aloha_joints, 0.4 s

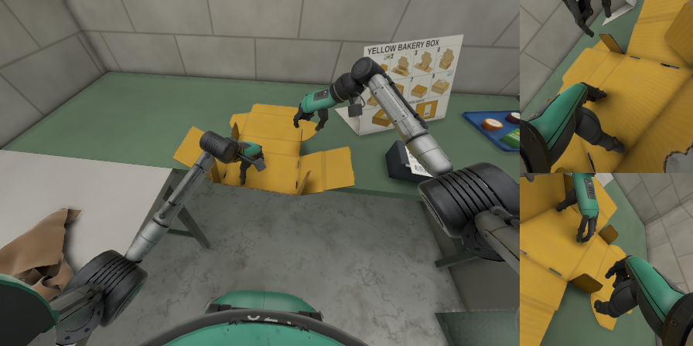R joints 64 19 -37 57 71 -76 -67, 644 -115 102, 19 -1 -98, 15 99 2, 33, tips 15 14 124, 15 80 125, 6 44 75, -10 40 67, -21 39 59. L joints 24 15 -28 102 19 -72 5, 521 62 14, 4 -1 -100, -89 45 -4, 96, tips 16 13 122, 21 -102 125, 4 -108 125, -13 -107 121, -28 -104 102. Torso joints 258. Base. Head 4 46. Camera 123 5 504, 61 5 -79, 7 -100 -1
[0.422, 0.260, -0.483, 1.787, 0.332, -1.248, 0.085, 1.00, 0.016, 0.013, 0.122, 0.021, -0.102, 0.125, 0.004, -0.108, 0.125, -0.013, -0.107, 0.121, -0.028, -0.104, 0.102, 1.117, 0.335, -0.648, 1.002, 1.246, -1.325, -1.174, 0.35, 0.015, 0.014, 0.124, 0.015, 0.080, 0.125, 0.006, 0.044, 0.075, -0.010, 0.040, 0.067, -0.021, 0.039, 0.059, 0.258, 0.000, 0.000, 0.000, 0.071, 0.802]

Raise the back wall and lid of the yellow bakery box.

[0.409, 0.259, -0.488, 1.746, 0.335, -1.220, 0.078, 0.94, 0.017, 0.008, 0.123, 0.021, -0.106, 0.124, 0.004, -0.104, 0.127, -0.013, -0.107, 0.121, -0.028, -0.104, 0.102, 1.120, 0.323, -0.650, 0.975, 1.245, -1.316, -1.188, 0.26, 0.015, 0.019, 0.124, 0.015, 0.074, 0.125, 0.007, 0.044, 0.074, -0.010, 0.040, 0.067, -0.020, 0.039, 0.059, 0.257, 0.000, 0.000, 0.000, 0.069, 0.802]
